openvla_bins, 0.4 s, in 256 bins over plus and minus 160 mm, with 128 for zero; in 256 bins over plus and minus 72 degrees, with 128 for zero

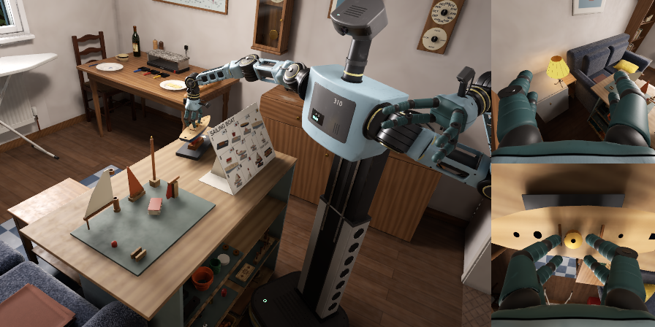R -265 -207 1740, -9 84 54, -30 49 -81, 34, tips 18 -25 131, 19 26 131, -19 25 131, -19 -25 131. L 324 -61 664, -89 42 -18, -40 -54 74, 112, tips 19 66 131, 19 -66 131, -19 -66 131, -19 66 131. Base. Camera 924, 8 -84 -54

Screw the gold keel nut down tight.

133 134 118 135 55 81 78 128 128 128 128 128 128 128 128 128 128 128 128 128 128 128 128 128 128 255 128 128 128 128 128 128 128 128 128 128 128 128 128 128 128
